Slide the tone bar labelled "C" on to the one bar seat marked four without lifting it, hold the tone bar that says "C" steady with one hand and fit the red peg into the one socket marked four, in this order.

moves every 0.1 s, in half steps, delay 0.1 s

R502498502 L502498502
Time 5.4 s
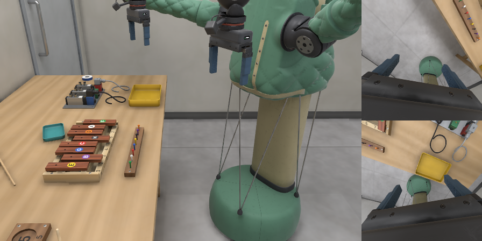C526 R458570569500600500442500582110e435531692 L532567449500600500442500582110e655479449

hold
L504496500
L506494498
L508494497500500502500
L513494493
L515494491e500500500
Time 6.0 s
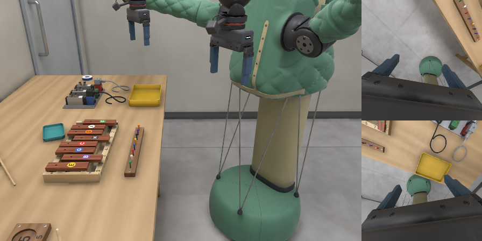C526 R458570569500600500442500582110e435531692 L533567449500600500442500582110e657479448

L517492489500500502500e504498502
L519490487e508502501
L523490484500500504500e514506499
L525490482e516506499
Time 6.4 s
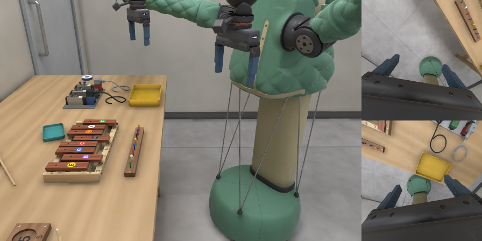C526 R458570569500600500442500582110e435531692 L536566446498600500442499582110e661480449

L527490482500498504500e520508500
L530492480500498504500e522510500
L532492480500500504500e526510500
L536492479500502504500e528512500
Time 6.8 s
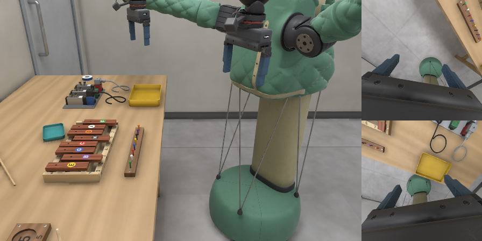C526 R458570569500600500442500582110e435531692 L541565442496600500442497581110e668482450

L536492479500502506500e530514502
L538494479500500506500e532518500
L538494479500500506500e534520501
L538496481502502506500e534522501
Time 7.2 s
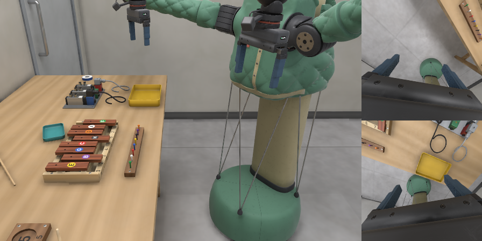C526 R458570569500600500442500582110e435531692 L549564437491600501443494582110e678486451

L537498483502502506500e534526501
L537500483502502506500e534528499
L537502483501504508500e536530499
L537504485501504508500e534532499
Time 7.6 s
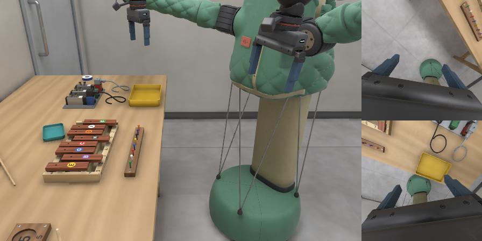C526 R458570569500600500442500582110e435531692 L557564432486599502444490582110e689493451

L535508489501504508500e532538496
L533510490501506508500e530540496
L531512492503508508500e529546494
L527514494503508508500e527546494
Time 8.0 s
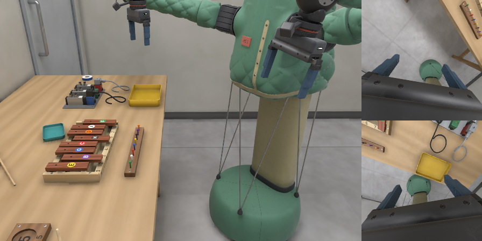C526 R458570569500600500442500582110e435531692 L564566429480598504448486584110e699502452

L522516496503508508500
L518516499501508510500
L516518501501510510500
L512520505503512510500e513558487
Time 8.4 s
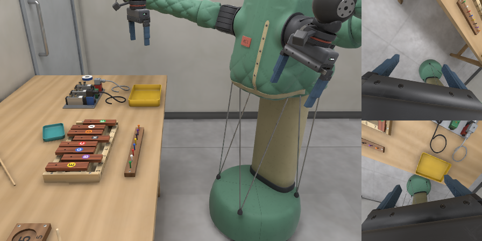C526 R458570569500600500442500582110e435531692 L568570427473596508455480587110e707514451

L505522508503512510500e509566483
L499524510503514510500e506574478
L495522512501514510500e502572478
L491522515501516510500e500572478
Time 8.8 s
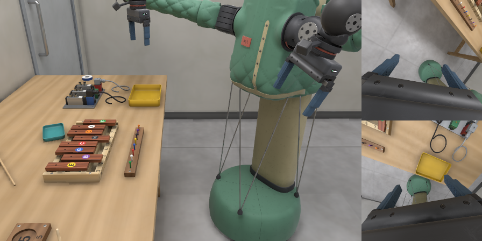C526 R458570569500600500442500582110e435531692 L569575428467594513464475590110e711526450

L487520519501516510500e492576475
L482520523501518510500e488580473
L478518524501518512500e482582473
L472516526501518512500e476582470
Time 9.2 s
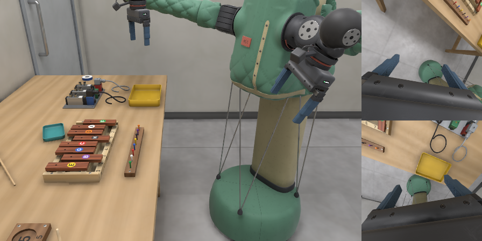C526 R458570569500600500442500582110e435531692 L566580431462591518477472593110e711537447

L470514528499518510500e472578470
L466514531497520510500e462574467
L463512533497522510500e462568469
L461508535499522512500
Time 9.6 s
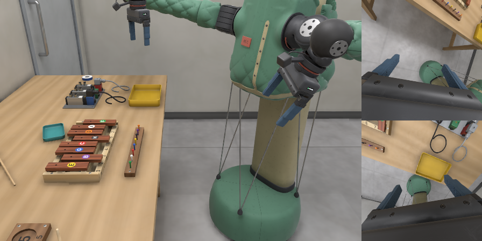C526 R458570569500600500442500582110e435531692 L560584436458588523492471595110e708550443

L461506535497520510500
Re497504492 L459502537497520510500e452556470
L459500539495520510500e450546470
L457498541495522510500e448544472
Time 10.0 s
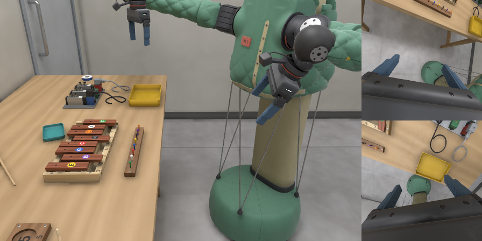C526 R458570569500600500442500582110e435531692 L552586443455585529509472596110e700560438

L457498543495522510500e444540472
L459498543495522508500e444532474
L461494541493520508500e442526476
L463494541493520508500e448522476
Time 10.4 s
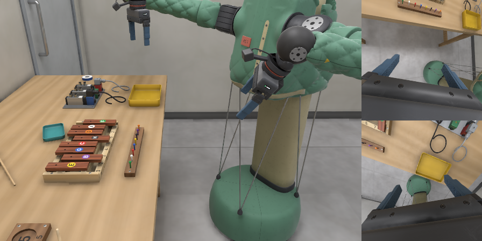C526 R458570569500600500442500582110e435531692 L543586451455583533526477594110e691566433

L465494539493520508500e448520478
L463490541493520508500e442516478
L465488539493518508500e447506480
L469492540494518506500e445512482
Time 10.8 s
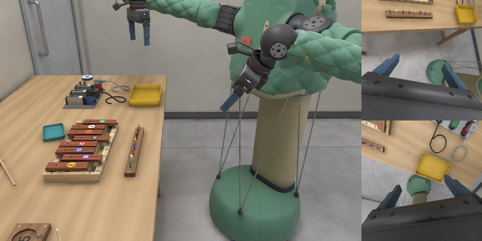C526 R458569569500600500442500582110e435531692 L535585459455582535540483590110e682569429

L473488536494516506500e447510484
L473488534494516506500e453502484
L475492532494514506500e453502486
L477490532494514504500e453498486
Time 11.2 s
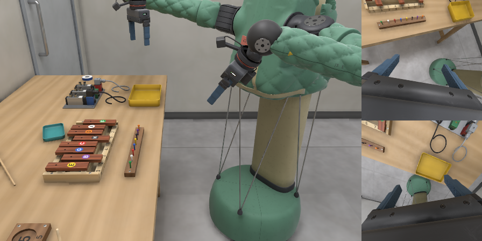C526 R458570569500600500442500582110e435531692 L528584466457582537551489585110e673569426

L480490531494512504500e455496489
L482490529496512504500e463500489
L484490527496510504500e463498491
L486492523496510504500e469498492
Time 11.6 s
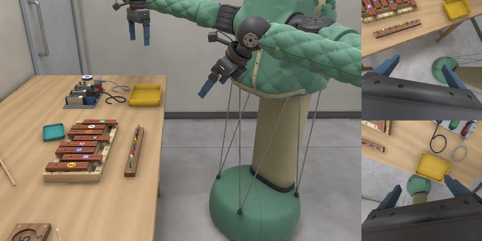C526 R458570569500600500442500582110e435531692 L524583472458583538559494580110e666568424

L488492521496508504500
L491494517496508502500
L493494515496506502500
L493494514496506502500e478500494
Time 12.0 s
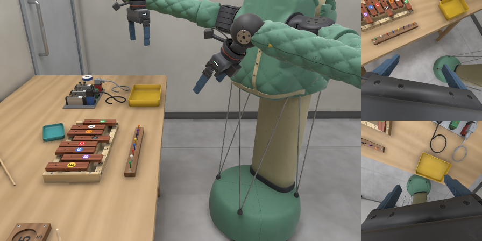C526 R458570569500600500442500582110e435531692 L521582476459583538564497576110e662567423

L495494512e478494496
L497494508
L500496506
hold
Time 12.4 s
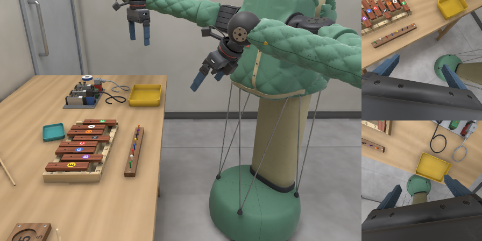C526 R458570569500600500442500582110e435531692 L520581478459583537567499575110e659566422

hold
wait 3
L502494504
hold
hold
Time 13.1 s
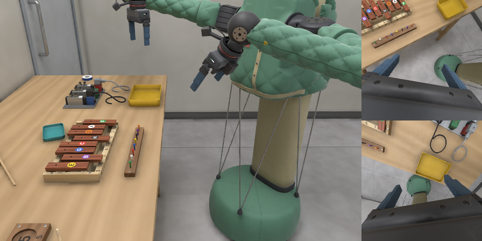C526 R458570569500600500442500582110e435531692 L520581478459583537566499575110e659566422

hold
R497502492500498500487 L494502502500502500488
R490508479500496500474 L484506499498504500477
R479520456500494500500 L472514496
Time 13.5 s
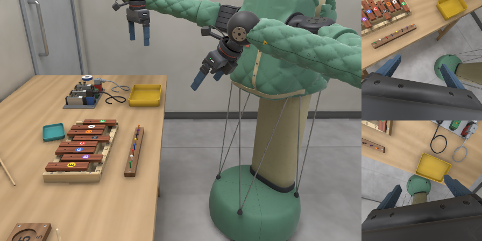C526 R458570568500600500442500581110e435531691 L519581478459583538567499574102e659566422

R471530438500492500469e483506435 L463520491498504500488
R466538419500488500500 L453526488500506500500
R464540413498488502487 L449528488500506498489
R463542409498488502500 L443532488498506498500
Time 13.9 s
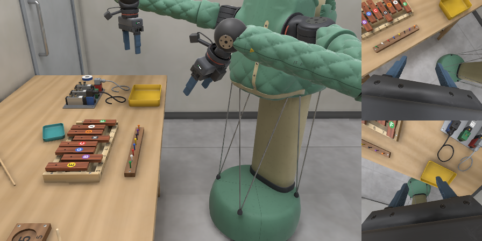C526 R451577553500600501436500577061e432532679 L510586475461584539570499572065e651569421

R462540413498488500487 L439532487496506500488
R462540413498486500500e489520407 L435534487496506500500e426520498
R461542411498486502487e493518405 L435534487498506500489e428518501
R461542411498488502500 L435534485498508500500
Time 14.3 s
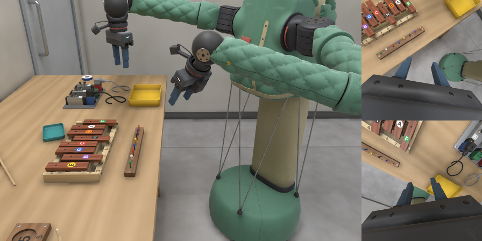C526 R443586534500600501429500571035e429536662 L497594472464585539573499568042e638573420

R463540411498488502487 L437534485498508500489
R460538413498488502500 L437534487498506500500
R461540411500488500489 L437536487496506500490
R461540411498488500500 L435536485496506500500
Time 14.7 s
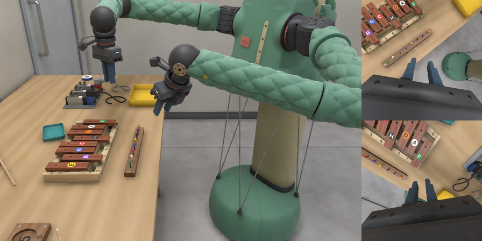C526 R435595515500600500423500564009e428540644 L483602468467585541577499564021e625577421

R463542409498486502494e514528397 L435534485498506500500e423518512
R461542411498486502500e518526395 L437536485498506500500e429516513
R461540409498486502500 L441536487498506500500
R461540409498488502500 L451538490498506500500
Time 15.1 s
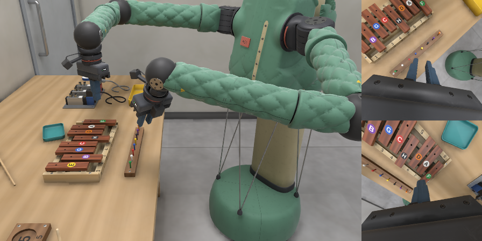C526 R426605495501600501418500557000e431545625 L470610464469586541580500560020e612580422

R461540409498488502500 L460538493498504500500
R461542411498488502500 L470534494498502500500
R464542417498486502500 L480532496498502500500
R471546436498490502500 L490526499
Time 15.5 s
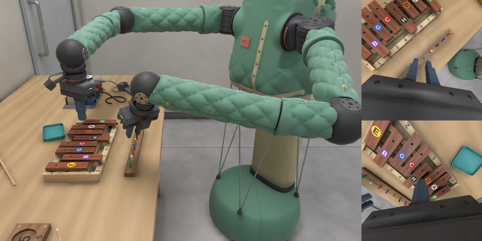C526 R418614476501600500413500549000e436551605 L462619462471586541582499558020e604584425

R481548456498494502500 L496518502
R488542477 L500508504
R494530494
R498514502
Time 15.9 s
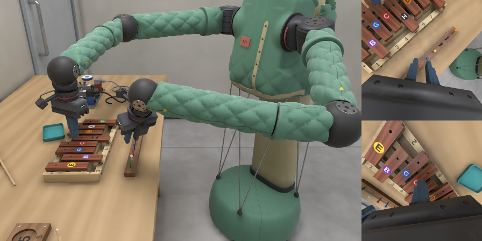C526 R414624467500600500411500545000e441557592 L461623462471587541582500557020e602586425

hold
hold
R502498502
hold
hold
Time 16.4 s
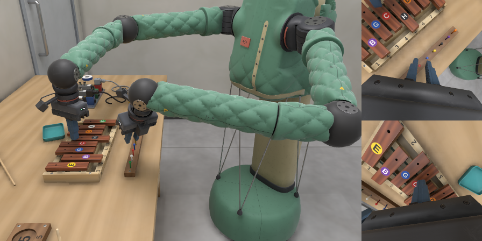C526 R414625467500600500411500545000e442558592 L461623462471587541582500558020e603586425

R502494506
L500496504
R502494506
L500496504
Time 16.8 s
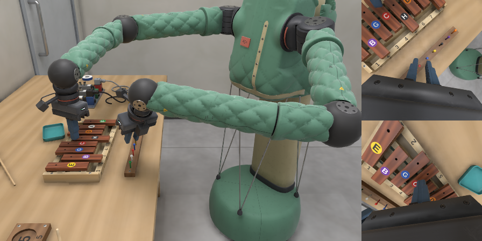C526 R415625468500600500411500545000e441558593 L461623462471587541582500558020e602586425

hold
R500496502
R500500502 L502500502
R502508500 L502504500
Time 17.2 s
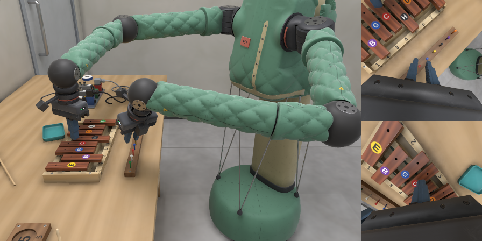C526 R414625468500600500411500545000e441558593 L461623462471587541582500558020e602586425

R502514498 L502510500
R502516498 L500512500
R502514500 L502512500
R502512502 L502512500e492506503
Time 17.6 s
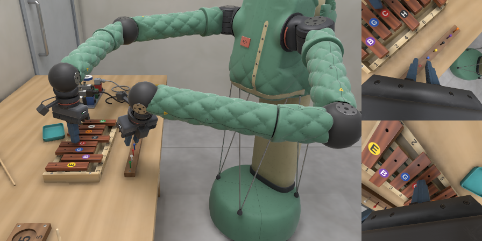C526 R415628467500600500411500545000e442560592 L461625462471587541582500557020e603587426

R504506504 L502512500
R508502505 L502512500
R512502505 L500510502
R516502503 L500508502
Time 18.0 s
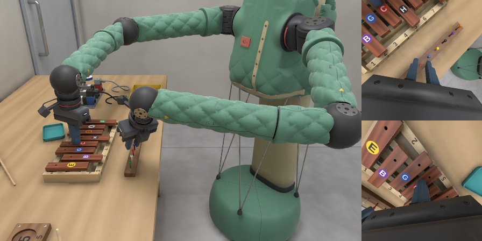C526 R416629467500600500411500545000e442561592 L461628461471587541582500558020e603588425

R516502503 L500506502
R518502503 L502504502
R514502503 L502502502
hold
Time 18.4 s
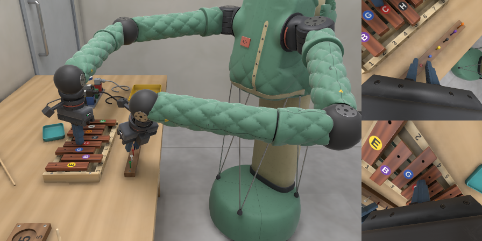C526 R418629467500600500411500545000e442560592 L461630461471587541582500558020e603589426

hold
L500496502
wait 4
L502496500
hold
hold
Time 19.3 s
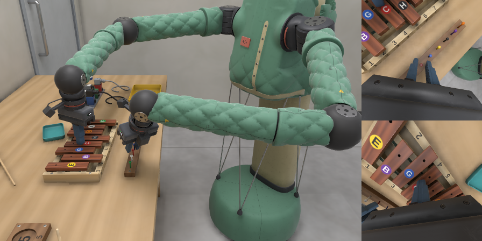C526 R419629467500600500411500545000e442560592 L462630461471587541582500558020e603589426

L500496504
L500496504500500500494
R506502502 L500496504
L500496504500500500480
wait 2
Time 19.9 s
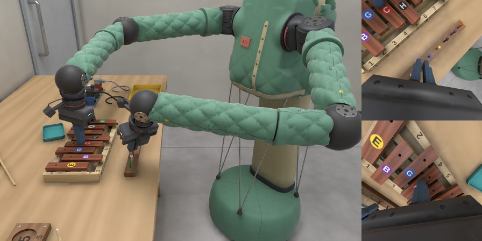C526 R419629467500600500411500545000e442560592 L461630461471586541582500558007e603589426

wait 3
R504492502 L500488504
R504482502 L500480504
R504482502494496502500 L500468504
R506490502486494505500 L500460502
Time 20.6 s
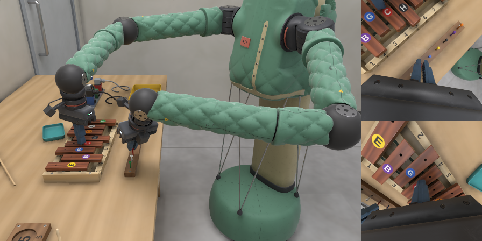C526 R419628467500600500411500545000e441560592 L461629461471586541582500558007e603588426

R508496503475492508500 L492454503498502500500
R508498501469490512500 L484456503500504500500
R508498501467490512500 L470462502500508500500
R510498499467490512500 L456470499500510500500e439488515
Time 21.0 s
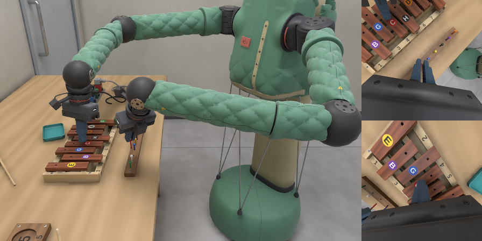C526 R421628467495599485408501540000e437560602 L460621461472587541583500556007e600585426

R512496499467488512500 L440482501500514500500
R512494499469488512500 L430490501498516500500
R512494501467488510500 L425498504498518500500
R512494501467490510500e489526539 L425496506498518502500
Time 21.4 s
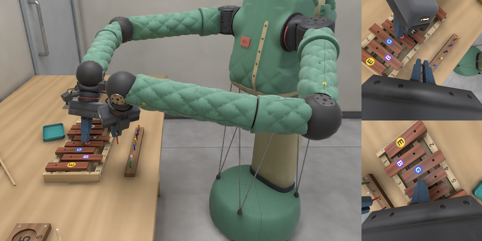C526 R423627466489592462405501532000e433563614 L448617461476586544588499548007e587583429

R512494503467490512500e491530539 L425494510500518502500e400496547
R514492501469490512500 L427494514500518500500
R510496503477492508500 L428492519498518500500
R508504503486494505500 L432500523498516500500
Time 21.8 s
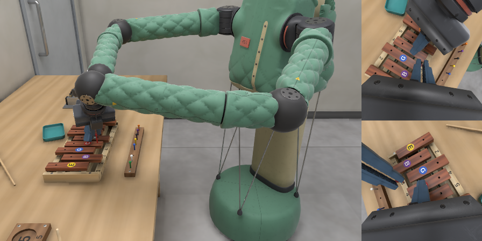C526 R425626465485580441403500525000e430567624 L432616462482586547593500536007e568581437

R504506500 L434496523498516502500
R502506500 L444496520498514502500
R502504502 L456500519500512500500
L467504514500508500500
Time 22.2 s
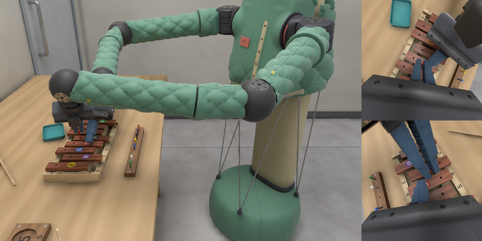C526 R426628466485575436402500522000e430570627 L418616466488587549597500524007e552579447

L479508508
L488508505498504502500
L494510504
L498510504
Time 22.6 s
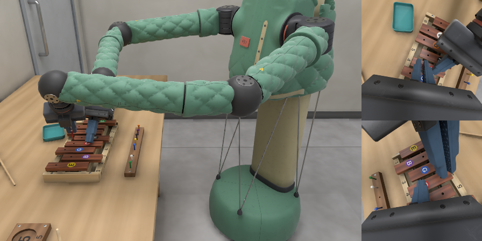C526 R426628466485575435402500522000e430570627 L413618468490587549598500520007e545579453

L502506502
hold
hold
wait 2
L504498500
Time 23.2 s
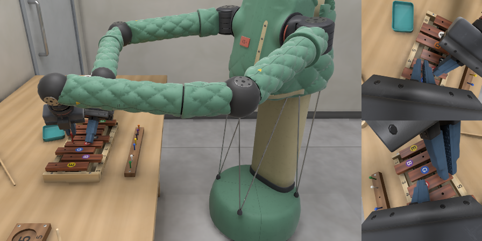C526 R426628466485575435402500522000e430571627 L412620469490587549598500519007e544580453

L504498498
hold
hold
hold
L504498504
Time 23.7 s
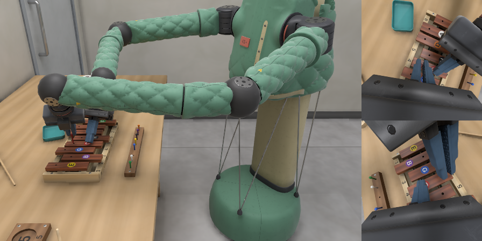C526 R426628466485575435402500522000e430570627 L412620468490587549598500519007e545580453

L504500504
L504504504
L504506502
L502510500e481504519
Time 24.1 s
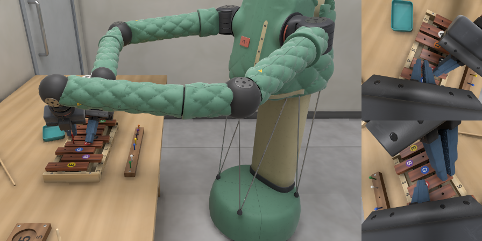C526 R426628466485575435402500522000e430570627 L412621469490587549598500519007e545580453

L502510500e479502518
L502510502
L502510502
L502510500
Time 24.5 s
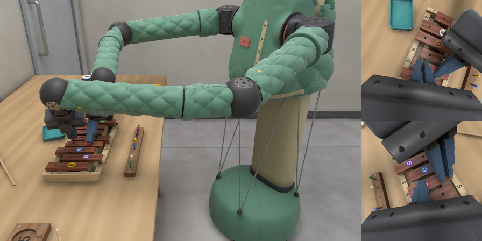C526 R426628466485575435402500522000e430570627 L413624469490587549598500519007e545581453

L502508498
L504510498
L502510500
L502512502
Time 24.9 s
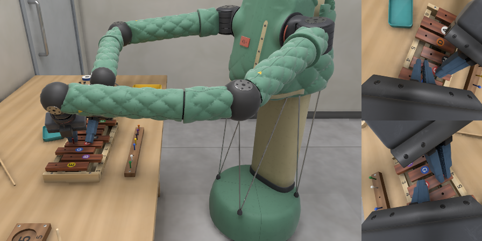C526 R426628466485575435402500522000e430570627 L413627468490587549598500519007e545582453

L502510502
hold
hold
L504500500
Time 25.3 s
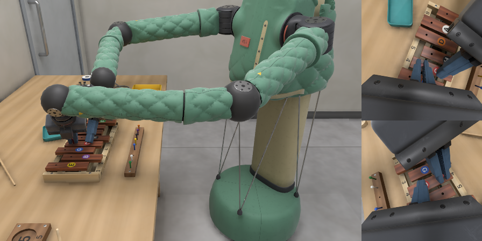C526 R426628466485575435402500522000e430570627 L412628468490587549598500519007e545583454

L504496500
L502494500
hold
hold
